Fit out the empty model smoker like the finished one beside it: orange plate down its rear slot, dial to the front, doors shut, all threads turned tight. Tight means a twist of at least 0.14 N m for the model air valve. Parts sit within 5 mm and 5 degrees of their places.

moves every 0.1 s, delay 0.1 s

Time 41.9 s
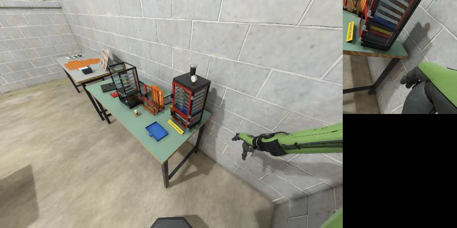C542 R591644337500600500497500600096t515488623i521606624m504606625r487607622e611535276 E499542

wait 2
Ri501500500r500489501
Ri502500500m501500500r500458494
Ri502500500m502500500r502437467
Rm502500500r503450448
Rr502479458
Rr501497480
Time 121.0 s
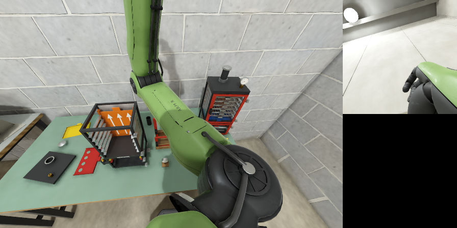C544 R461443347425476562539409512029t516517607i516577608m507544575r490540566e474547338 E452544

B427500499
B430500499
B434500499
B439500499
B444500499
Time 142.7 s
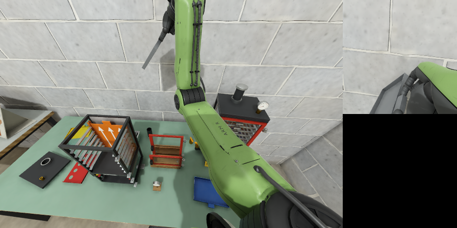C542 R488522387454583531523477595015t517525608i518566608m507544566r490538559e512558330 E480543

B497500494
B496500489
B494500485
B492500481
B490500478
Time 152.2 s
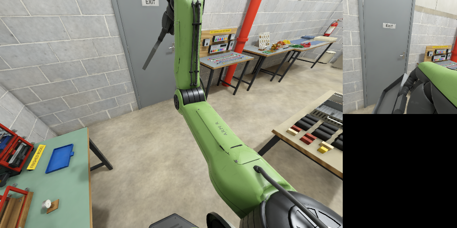C542 R487522387454583531523478595015t517525608i518566608m507544566r490538559e515558332 E480543

B453495588
B454495585
B454495587
B455495587
B455495585
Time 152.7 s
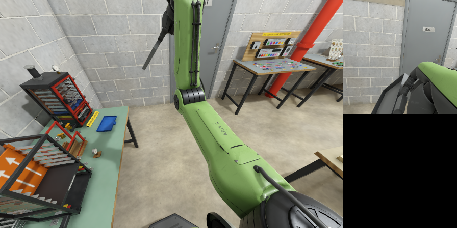C542 R487522387454583531523478595015t517525608i518566608m507544566r490538559e515558332 E480543

B457495582
B458495579
B460496575
B461496571
R501499500 B463496568
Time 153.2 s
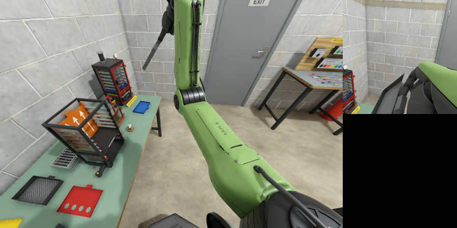C542 R487522387454583531523478595015t517525608i518566608m507544566r490538559e514558332 E480543

B464496565
B467497558
B469497552
B471498548
B474498543
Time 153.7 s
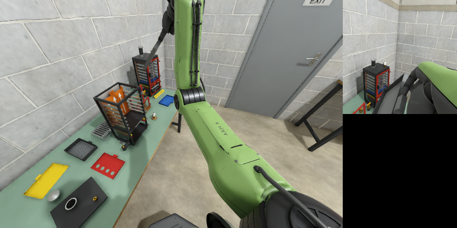C542 R487521387454583531523478595015t517525608i518566608m507544566r490538559e514558331 E480543

R500499499 B477498537
B480499534
B482499530
B485499525
R500500500 B487499521
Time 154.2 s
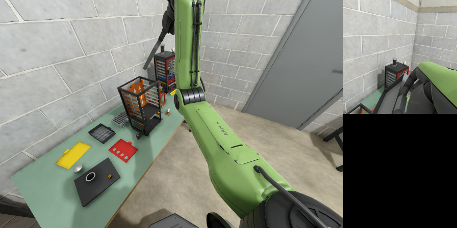C542 R487521387454583531523478595015t517525608i518566608m507544566r490538559e513558331 E480543

R500500500 B490499515
R501500500 B494499510
B497499505
hold
hold
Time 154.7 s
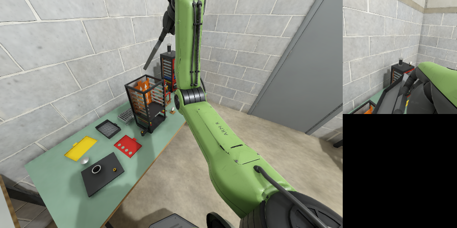C542 R488522387454583531523477595015t517525608i518566608m507544566r490538559e512558330 E480543

hold
hold
hold
R500499500
hold
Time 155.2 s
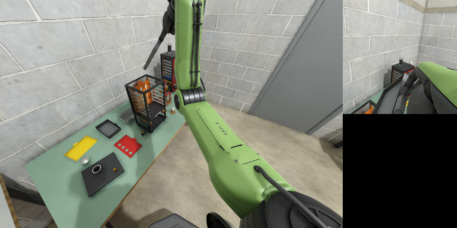C542 R488522387454583531523478595015t517525608i518566608m507544566r490538559e512558330 E480543

hold
hold
B500500497
B500500492
B500500488
hold
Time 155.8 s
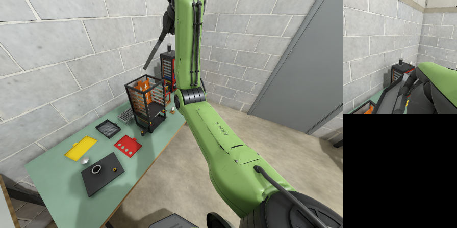C542 R488522387454583531523478595015t517525608i518566608m507544566r490538559e513558330 E480543

hold
hold
hold
R502510503499501501500 B500500500
R505523506498503501500
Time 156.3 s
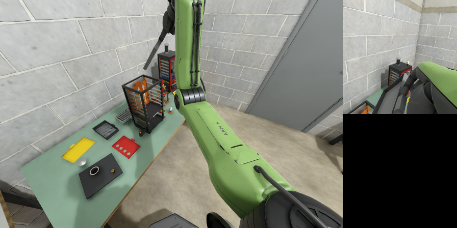C542 R488522387454583531523478595015t517525608i518566608m507544566r490538559e513558330 E480543

R508539510497504502500
R509547511496505502500
R510552510496506502500
R512553508496506501500
R513554505496506501500
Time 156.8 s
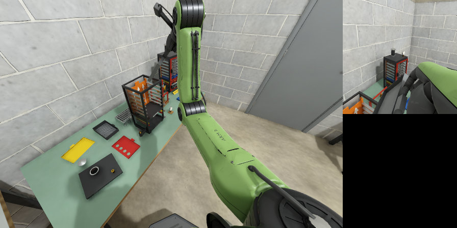C542 R491541391455584530531483593015t517525608i518566608m507544566r490538559e516573329 E480543

R513554503496506501500
R514554500496506501500
R514553497496506500500
R515553494496506500500
R515552492496506500500
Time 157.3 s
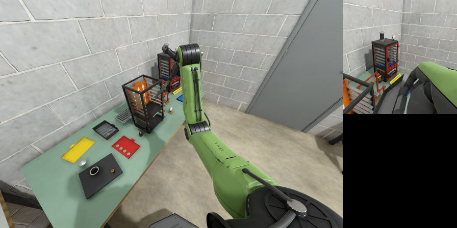C542 R498569393457585529541490590015t517525608i518566608m507544566r490538559e524595323 E480543

R515552489497505499500
R516551487497505499500
R517550484497505499500
R517549481496505499500
R517548478496504499500
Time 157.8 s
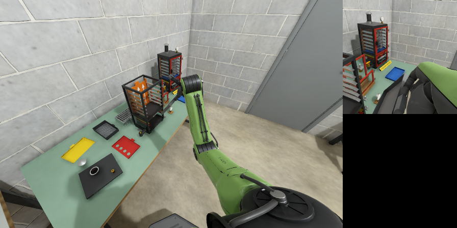C542 R507596387460587528550495587015t517525608i518566608m507544566r490538559e534613310 E480543

R516547476497504499500
R517545473497504499500
R517544471497503499500
R515544472497502499500
R510543477498502501500
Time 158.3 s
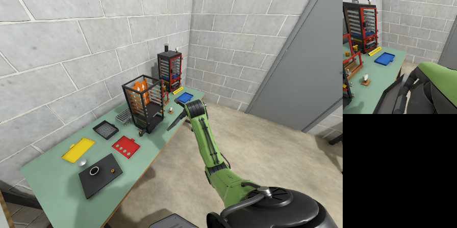C542 R516620374464590526556498583015t517525608i518566608m507544566r490538559e547627293 E480543

R497535500502500505500
R482526526505499508500
R472521540507498510500
R467520542508498511500
R466519539509498512500
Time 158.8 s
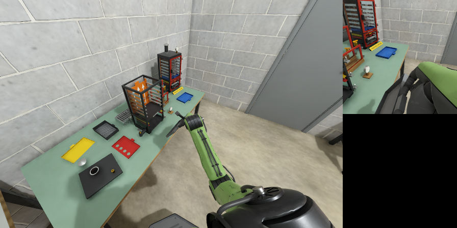C542 R512637378456585529556500583015t517525608i518566608m507544566r490538559e547632284 E480543

R465519536509498512500
R464518531509498512500
R464517527508498511500
R470513519507498509500
R479508512505499507500
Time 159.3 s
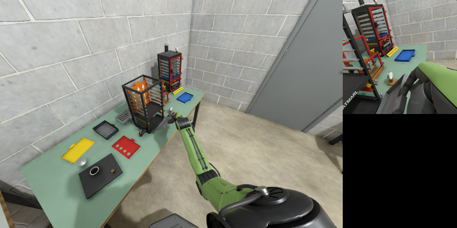C542 R494647395439570538553500585015t517525608i518566608m507544566r490538559e534631287 E480543

R489503506
R494500503
R498499501501500501500
hold
R500499500
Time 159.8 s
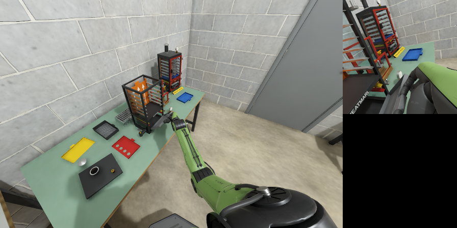C542 R488649399435564540552499586015t516525608i518566608m507544566r490538559e530630289 E480543

hold
hold
hold
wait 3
R499508501
R498517502
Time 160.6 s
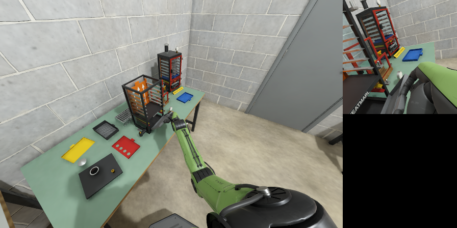C542 R488649399434564540552499586015t516525608i518566608m507544566r490538559e530630289 E480543

R498523502
R499523502501500501500
R499524501
R500524499500500501500
R502522497499500500500
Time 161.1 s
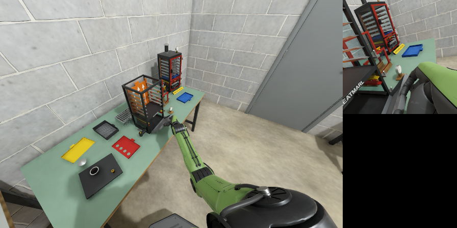C542 R487660400434563540551499586015t516525608i518566608m507544566r490538559e529630289 E480543

R506521495499500499500
R511521493499500497500
R515522492498500496500
R515523492498500496500
R514525492498500497500
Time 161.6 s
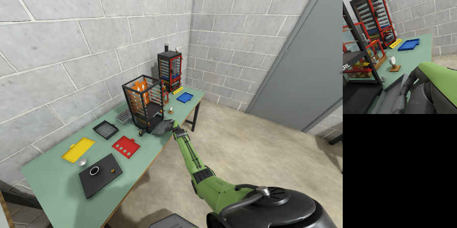C542 R491671398436566539551499586015t517525607i518566608m507544566r490538559e531630288 E480543

R512525493498500497500
R509523495
R506518497
R504515499
R503512500
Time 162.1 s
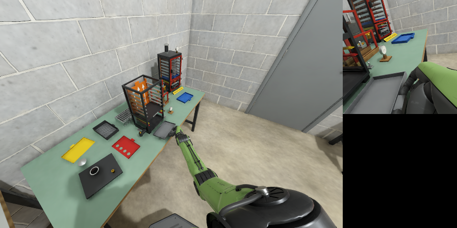C542 R496683395438569538551499586015t517525607i518566608m507544566r490538559e533631287 E480543

R502510499499500499500
R501506499
hold
R500500500
hold
R500500500500500500500t501514494i502486493
Rt500505498i501495498
Rt500499500i500501500
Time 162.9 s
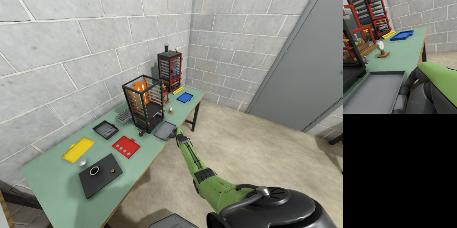C542 R497687394438569537551499586015t517525608i517566608m507544566r490538559e532630288 E480543

Rt500498500i500502500
Rt500496501i500503500
Rt500495501i500504500
Rt499491501i499511499m500500504r500501503
Rt498494499m500500506r500501504
Ri499506499m500500506r500502505
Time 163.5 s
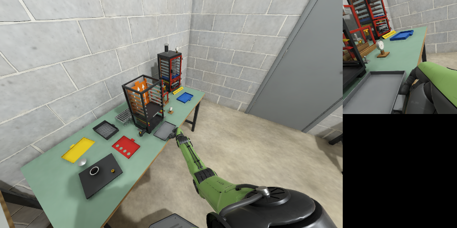C542 R497687394439570537551499586025t517519609i517572608m507544567r490538559e532630288 E480543

Rt500500499m500500504r500501504
Rr500501503
hold
Rm500500501
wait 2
R500493501
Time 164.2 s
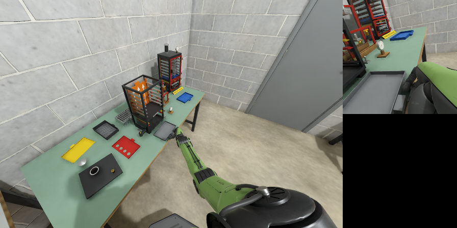C542 R497687394439570537551499586030t516516607i516578608m507544574r490540566e532630288 E480543

R500485501
R500478501
R500476499500500500500
R500477499
R500482499
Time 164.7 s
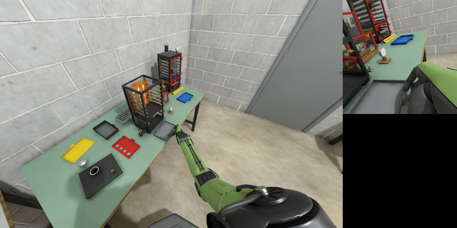C542 R497678395439570538552499586030t516516607i516578608m507544574r490540566e534631286 E480543

R500490499500500500500
hold
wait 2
E497509
E488531
E476558
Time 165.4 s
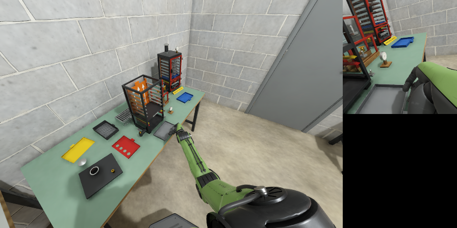C542 R497675394439570538552499586030t516516607i516578608m507544574r490540566e535632285 E480543

E469574
E471568
hold
hold
hold
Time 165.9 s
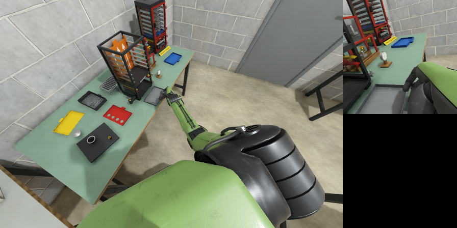C560 R477669397435570530541499591030t516516607i516578608m507544574r490540566e528626293 E473560

hold
hold
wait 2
R503503493502496495500t501504499i500495500
R507506484503492488500
R512509472505487481500t500504499i500495500
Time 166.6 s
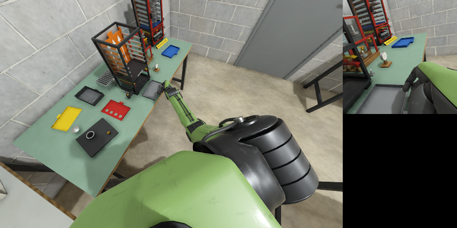C561 R475669396436571529538497592029t516517607i516577608m507544574r490540566e527626293 E472561

R515509464506483476500i500499500
R518509458507480472500t500507499i501494498m500500498r500500499
R519507457507478471500t500501500i500499500m499500500r500500501
R519505456507478471500t501504499i501494498m500500499r500500499
R520503456507477472500t501499500i500501501m500500501r500500501
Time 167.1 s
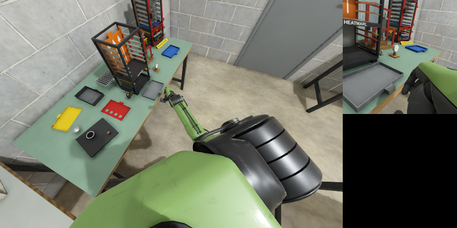C561 R485674378463590522503478597018t516524606i517570607m506544573r490540565e536631279 E472561

R520500455507477472500
R521498455507477472500
R521494456507476473500
R521492457507476473500
R520489458506477474500
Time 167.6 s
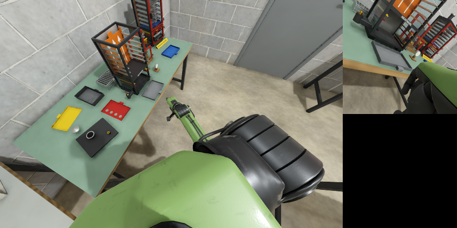C561 R497673356500596527453477585020t517523606i517571607m506544574r490540566e547633260 E472561

R519488461505478476500
R515488470505482481500
R510491479503487487500
R505496490501494493500
R501499497500498498500
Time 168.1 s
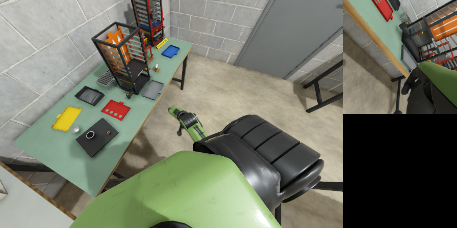C561 R507667340523589540422493562020t517523606i517571607m506544574r490540566e556630247 E472561

R500500500
R500500500500500500500
B500500499
B500500492
B500500478
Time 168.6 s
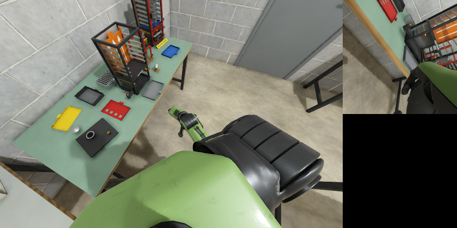C561 R507667339525588541420495560020t517523606i517571607m506544574r490540566e556630246 E472561

B500500461
B500500447
R501500499 B500500436
B500500429
R501500500 B500500424
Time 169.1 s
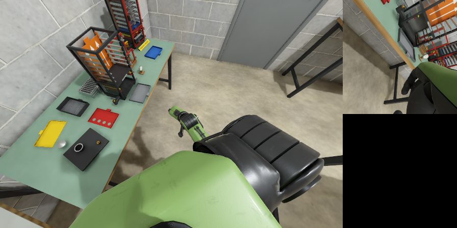C561 R507667338525588540420495560020t517523606i517571607m506544574r490540566e555630247 E472561

B500500425
B500500428
B500500437
B500500447
B500500461
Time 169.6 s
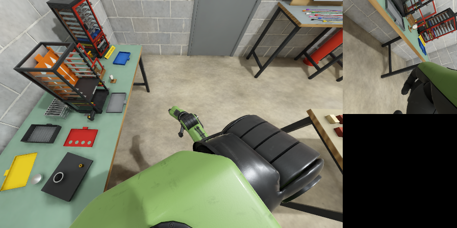C561 R508667339525588540420494560020t517523606i517571607m506544574r490540566e556630247 E472561

R499500500 B500500476
hold
R498499500
hold
hold
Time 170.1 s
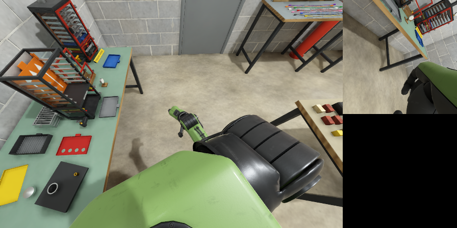C561 R507667338525588540420495560020t517523606i517571607m506544574r490540566e556630246 E472561

hold
hold
B505500500
B515500500
B529500501
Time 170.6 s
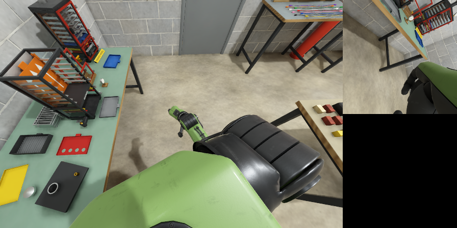C561 R507667339524588541420494560020t517523606i517571607m506544574r490540566e556630246 E472561

B541500503
B552500504
B560500504
B565500504
B567500504
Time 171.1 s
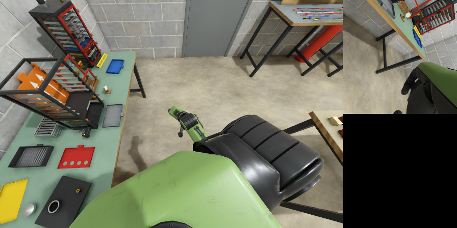C561 R507667339524588541420494560020t517523606i517571607m506544574r490540566e557630243 E472561

B567500504
B564500504
B558501504
B549501503
B538500501
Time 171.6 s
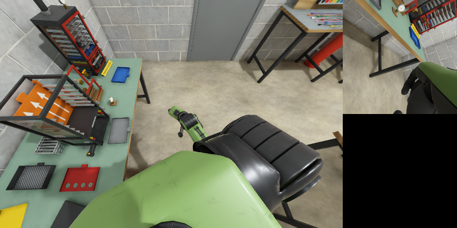C561 R507667338525588540420495560020t517523606i517571607m506544574r490540566e557630243 E472561

B526500499
B513500500
B503500505
B499500514
B499500528
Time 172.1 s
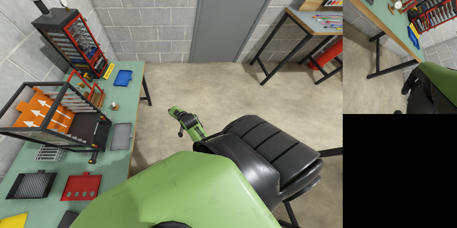C561 R507667338525588540420495560020t517523606i517571607m506544574r490540566e556630245 E472561

R499500500 B500500541
R498501501 B500500552
B500500562
R499499500 B500500570
R499499500 B500500576
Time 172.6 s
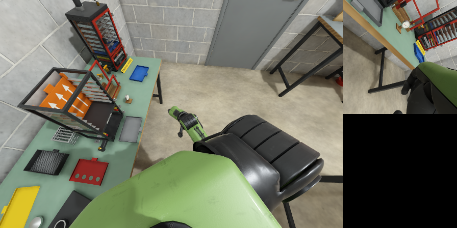C561 R507667338524588540420495560020t517523606i517571607m506544574r490540566e556630244 E472561

B500500580
B500500582
B500500582
B500500580
B500500576
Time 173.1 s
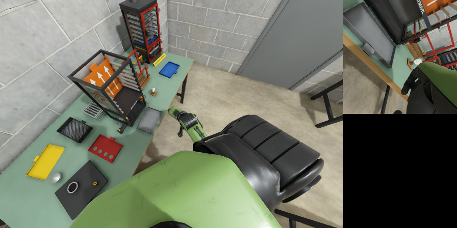C561 R507667338524588540420495560020t517523606i517571607m506544574r490540566e556630244 E472561

B500500569
B500500561
B500500551
B500500540
R501500500 B500500527
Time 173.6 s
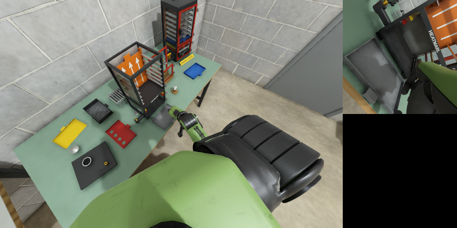C561 R507667339525588540420495560020t517523606i517571607m506544574r490540566e556630245 E472561

B500500514
R501500499
hold
hold
hold
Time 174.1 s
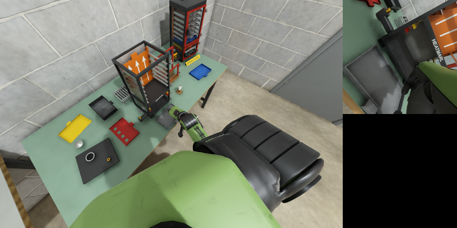C561 R507667338525588540420495560020t517523606i517571607m506544574r490540566e556630246 E472561

R501504493500499500500
R501508487500498500500
R501512488
R500514495
R500516500500500501500
